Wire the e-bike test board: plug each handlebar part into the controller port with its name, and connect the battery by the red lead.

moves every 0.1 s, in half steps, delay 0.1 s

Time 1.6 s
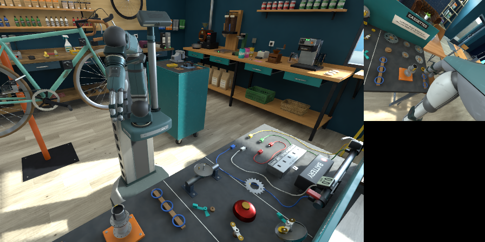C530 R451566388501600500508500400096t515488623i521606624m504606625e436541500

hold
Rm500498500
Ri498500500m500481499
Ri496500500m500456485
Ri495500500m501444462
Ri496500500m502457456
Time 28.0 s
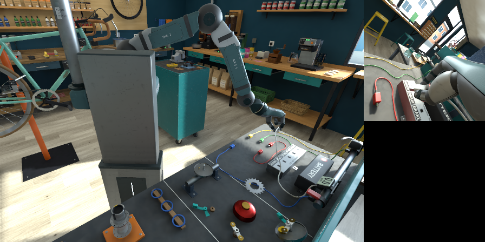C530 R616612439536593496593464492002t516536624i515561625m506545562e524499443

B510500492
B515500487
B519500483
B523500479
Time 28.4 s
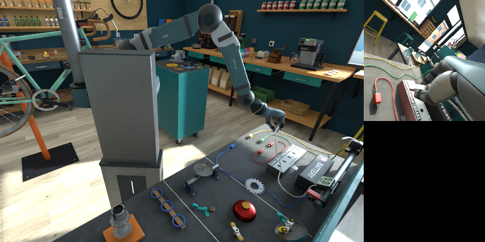C530 R616613439536593496593464490002t516536624i515561625m506545562e524499446

B528499476
B533499473
B536499470
R500500500 B540499468
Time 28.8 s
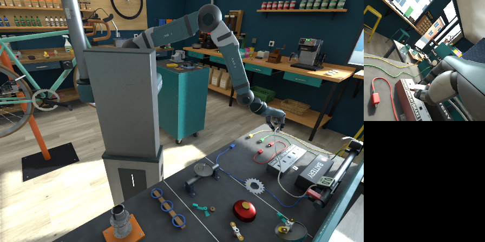C530 R616612439535593494592464484002t516536624i515561625m506545562e525499451

B544498464
B548498461
B551498459
B554498457
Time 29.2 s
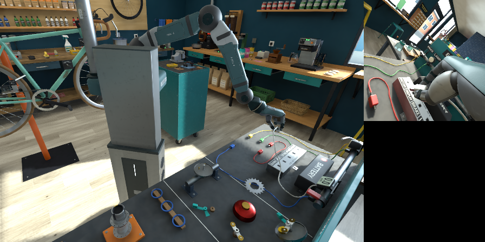C530 R617612439534593489589464473002t516536624i515561625m506545562e527499464

R501500498500500500500 B558497453
B561497450
R500500500 B564497449
B566497447
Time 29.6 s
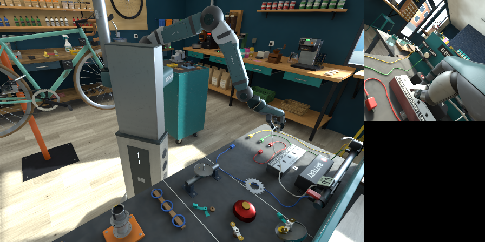C530 R617612439533593485585464463002t516536624i515561625m506545562e531499473

B569496444
B571496442
B573496442
B574496440
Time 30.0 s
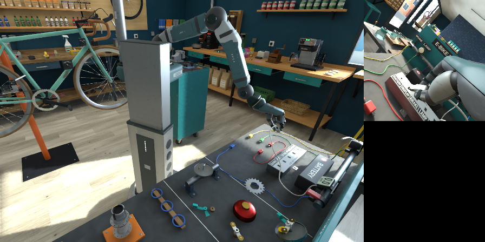C530 R617612440530593480577464448002t516536624i515561625m506545562e540499491

B576495438
B577495437
B578495438
B579495437
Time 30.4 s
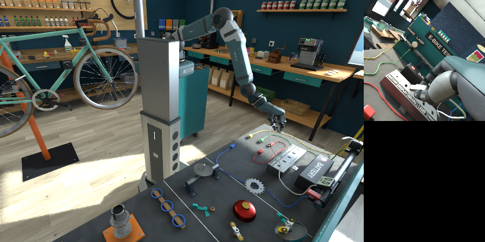C530 R618612440525593475567464435002t516536624i515561625m506545562e551499504

B580495436
B580495436
B580495436
B580495436
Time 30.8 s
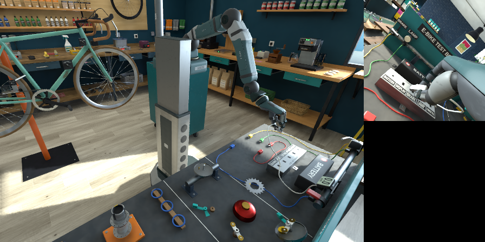C530 R619612441520593470553464423002t516536624i515561625m506545562e565499516

B579495436
B578495437
B577495438
B576495439
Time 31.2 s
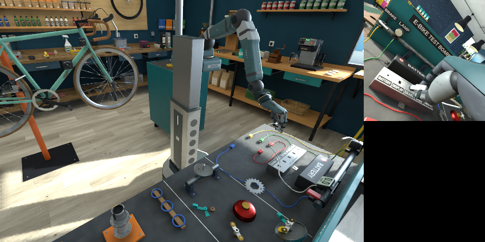C530 R620612441515593467540464416002t516536624i515561625m506545562e577499523

B575495440
B573495442
B571495444
B568496447
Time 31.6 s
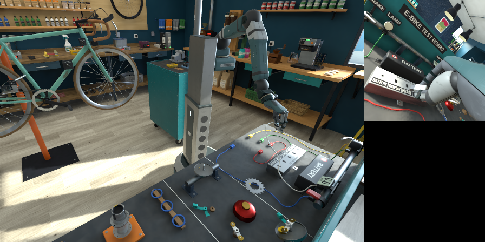C530 R620612441509593465524464410002t516536624i515561625m506545562e593499530

B566496450
B563496452
B560497453
R500500500 B557497458
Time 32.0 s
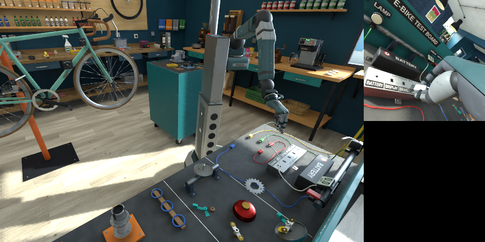C530 R621612441502593464508464407002t516536624i515561625m506545562e611499533

B555498460
B551498462
B547498466
B543498467
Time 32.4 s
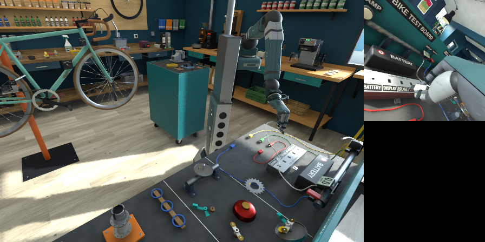C530 R622612441498593464496464407002t516536624i515561625m506545562e623499533

B540499472
R500500500 B536499475
B532499479
B527500481
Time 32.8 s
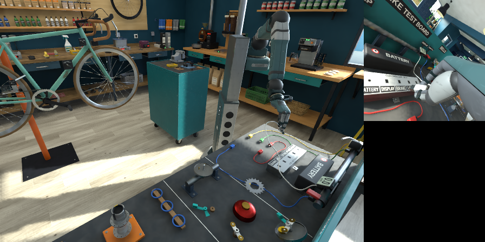C530 R622612441495593464488464408002t516536624i515561625m506545562e632499533

R500500500 B523500486
B519500487
B515500489
B510500492
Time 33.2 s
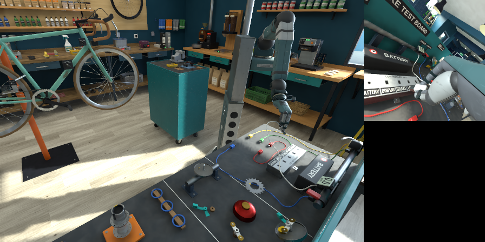C530 R624613440493593465483464408002t516536624i515561625m506545562e637499532

B505500495
hold
hold
hold
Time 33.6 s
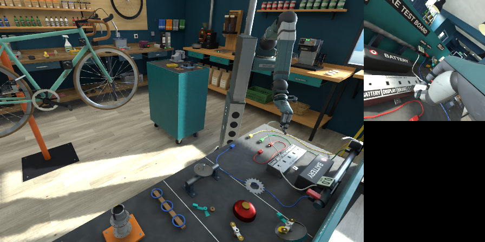C530 R624613440493593465483464408002t516536624i515561625m506545562e638499532

hold
hold
hold
hold
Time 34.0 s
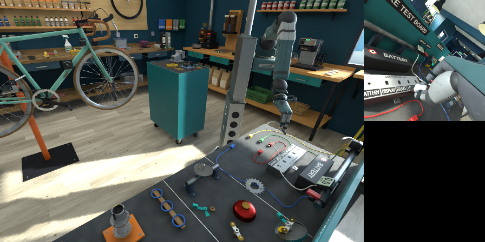C530 R624613440493593465482464408002t516536624i515561625m506545562e638499532

hold
R506500494504494509500
R512498490507486517500t501511497i502487496
R516498486510480524500
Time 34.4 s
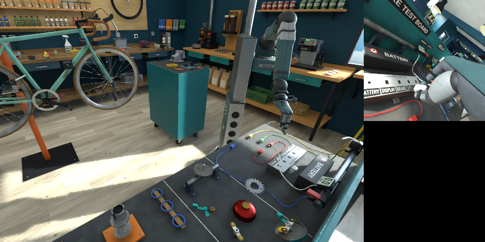C530 R625613439489594467489465407002t516536624i515561625m506545562e639499532

R517498484509478525500
R517500484511478526500
R517500484512478524500
R519498485509476525500
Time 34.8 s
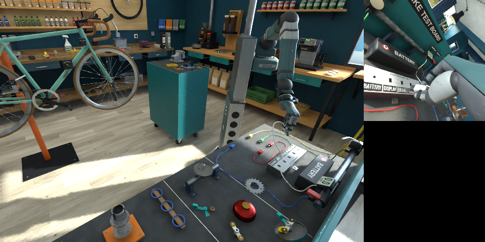C530 R627613436477593471510473404002t516535625i515561625m506545562e641500531

R519498485509476525500
R517498484509476525500
R517500484510476524500
R520502484509476525500
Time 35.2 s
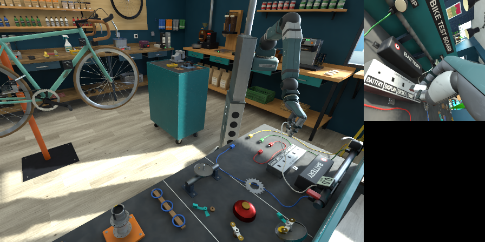C530 R631612433466590472530483406002t516535625i515561625m506545562e643501530

R520504484507474524500
R521512482507474524500
R522522480506474523500
R524536476504476522500
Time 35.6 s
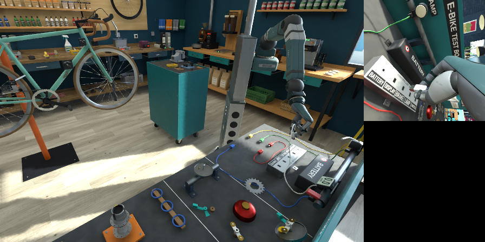C530 R634614430456585471547493412002t516535625i515561625m506545562e645503529

R524544476502476522500t502513495i502487495
R519548481500482516500t502512496i502488496
R513546489500490509500
R506540497500496504500t501512496
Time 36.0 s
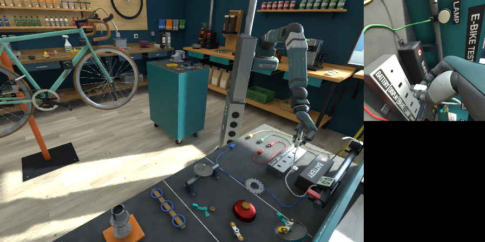C530 R638623425450579465559502419002t517535624i515561625m506545562e648513526

R503530499
R502516501
hold
hold
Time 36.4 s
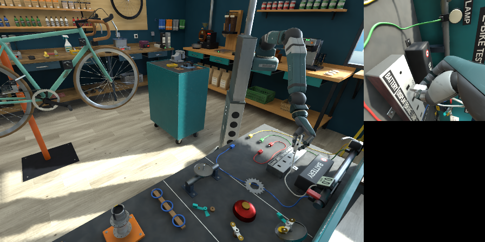C530 R638628425449579464560503420002t517535624i515561625m506545562e648519525

R500500500500500500500
hold
R497504501503500499500
R495506502504502500500
R496508503
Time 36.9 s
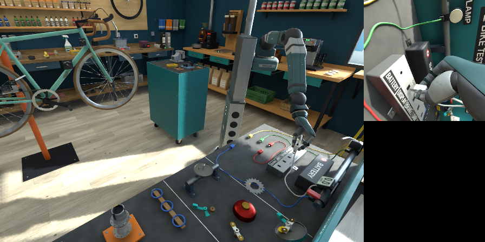C530 R638629425449579466560504420002t517535624i515561625m506545562e648519525

R499506502
R500506500500500500500
R501504498
R502502496
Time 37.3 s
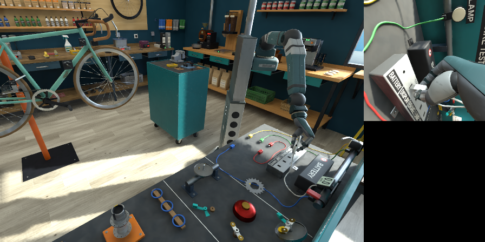C530 R637630425449579466560504420002t517535624i515561625m506545562e648520525

R505502496
R505502496
R505502496
R501502498
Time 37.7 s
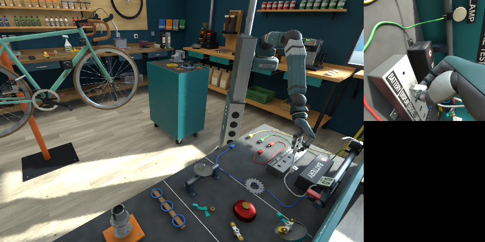C530 R638630424450580466560504420002t516535624i516561625m506545562e648521524

R500506500
R498508504t501513496i502487496
R497510505
R497514505t502516495i502484495
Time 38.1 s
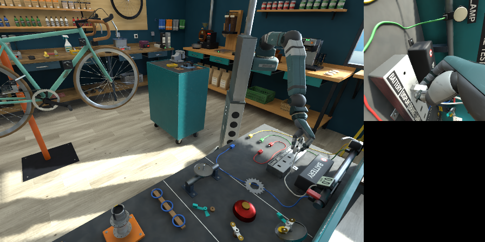C530 R638631425450579466560504420002t515535624i515561625m506545562e648522524

R499516506t503518494i503481493
R499518506t504520492i504478491
R498518504t504522491i505476490
R498518504t505524490i505474489
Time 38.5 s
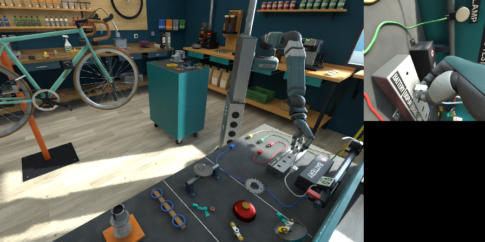C530 R638632425450579466560503420001t515537624i515561625m506545562e648523524

R497520505i503473488
R501502498500500500500
Rt507523491i503474489
R497498496
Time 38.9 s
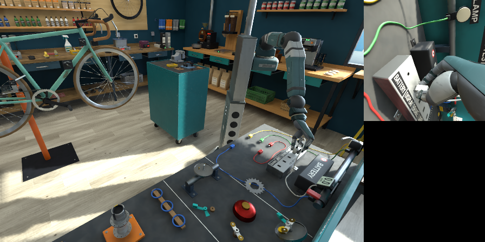C530 R638632425450579465560503420001t513536624i516561625m506545562e648523524

Rt508525490
hold
hold
hold
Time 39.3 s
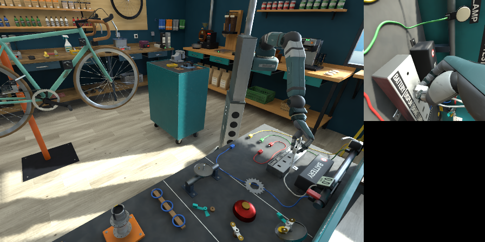C530 R638632425450579465560503420001t514536624i516560625m506545562e648523524

R500498496
R501498494498500499500t506519493i503481493
R499498493t502507498i501494498
R499496493t500499500i500501500
R499498493497500501500t500498500i500504500
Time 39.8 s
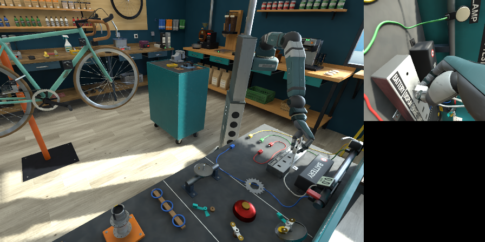C530 R638632424450579465560503420003t514534625i516560625m506545562e648523524

R500496496t500496500i500506500
R499478497497502496500t500494499i499506500m500499505
R500462500497506494500t501494499i500502500m500499504
R499470502t501497500m500499509
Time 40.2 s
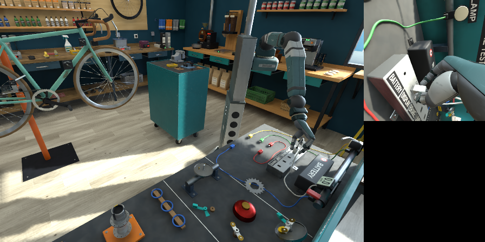C530 R638629423450579464559501419011t514529624i515566625m506544565e648520525

R499488502i500499500
Rt500501500
Rm500500502
Rm500500502
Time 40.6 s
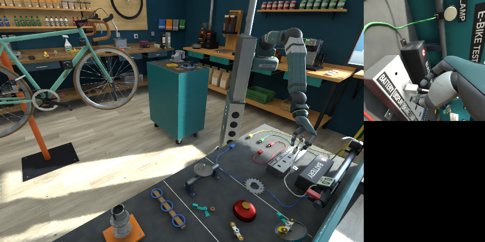C530 R638627424451580465558499418012t515527624i515566625m507543572e648519525

R502498501m500500502
R502498501t500504500i500496500
R502498501502500501500
Rt500504500i500495500
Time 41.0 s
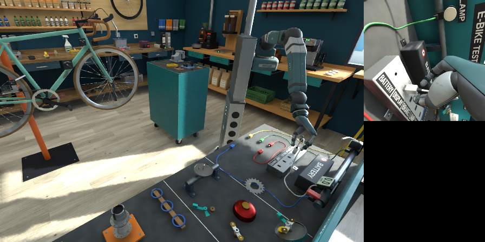C530 R638626424451580465558499418009t515529624i515565625m507543574e648518525

Rt500504500i500495500
Ri500495500
Rt500503500i501495500
Rt500504500i501495500
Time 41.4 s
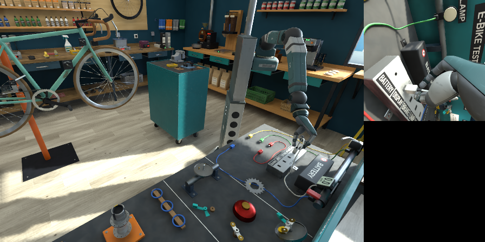C530 R638626424451580465558500418002t515534624i516559626m507543574e648518525

Ri501495500
Rt500504500i500495500
Rt500501500i500499500
Rt501510497i502489496m500500499
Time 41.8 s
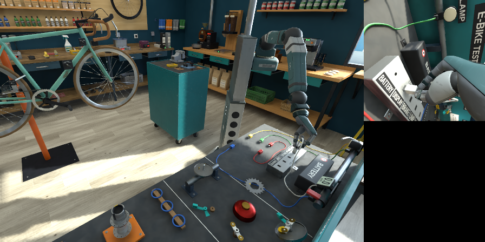C530 R638626424451580465558500418000t515536625i516555626m507543574e648518525

Rt502520492i504479490m500500497
Rt504529487i506471485
Rt502522491i503478490m500500497
Rt501513496i502486495m500500497
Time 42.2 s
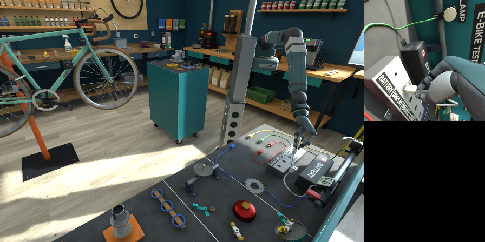C530 R638626424451580465558500418000t515538624i517552625m507543571e648518525

Rt501509497i501492497m500500497
Rt501507498i500494498m500500497
Rm500501498
R498506499
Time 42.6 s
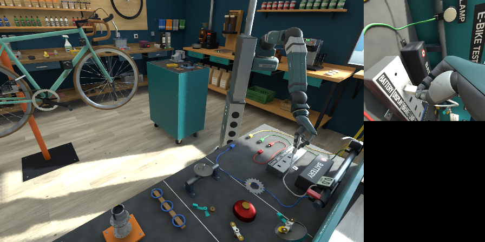C530 R638626424451580465558500418000t515537624i517553626m507544567e648518525

R496512500
R496518503m500500501
R498522504t501508498i501492497
R497528505
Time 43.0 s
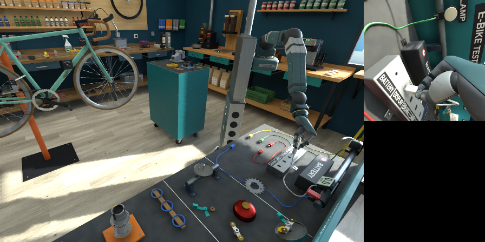C530 R638627424451579464558499418000t514537624i516553626m507544568e648519525

R498534508t502507498m500500502
R498536508
R496534507
R495534504t502509497
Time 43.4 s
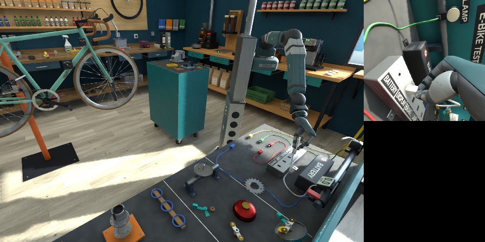C530 R638628424451579463558498419000t514537624i516553626m507544569e648520525

Rt503510497i502490497
Rt503511497i502489496
hold
R494532503t502512496i502487495m500500499
R496522503t502508497i501493497m500499500
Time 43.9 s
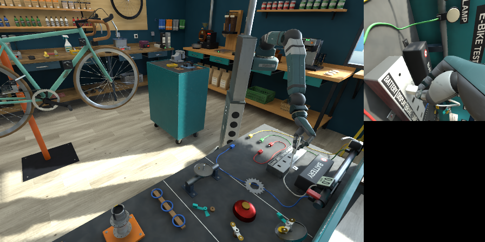C530 R638628424451579463558498419000t514537624i516553626m507544569e648520525

R497510501t502497499i500505499m500499503
R498502499t501489500i499513500m500500505
R500494500503500499500t501488500i499515500m500500502
R510478507498500499500t501488501i499515501m500500502
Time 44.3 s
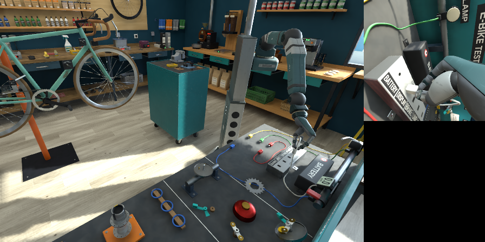C530 R638628425451580465558500418004t515532624i516560625m507543573e648519525

R518458517496498500500t500495500i499507500
R513432518496500498500t500499500i500501500
R500412518498504495500t500501500
R489400521497506494500
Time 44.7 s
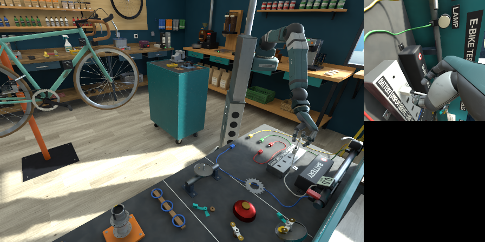C530 R641618427452579463558497418016t515525624i515570625m507543574e649506528

R484404530496504498500
R482440542493496510500
R482480551489488521500
R484510555486484526500
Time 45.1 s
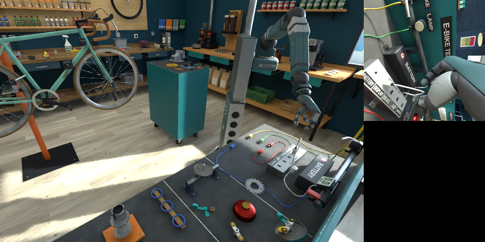C530 R638602434450576459558495419015t515525624i515569625m507543574e648492534

R486518552488486527500
R487518541490488522500
R490512527494492515500
R495506513
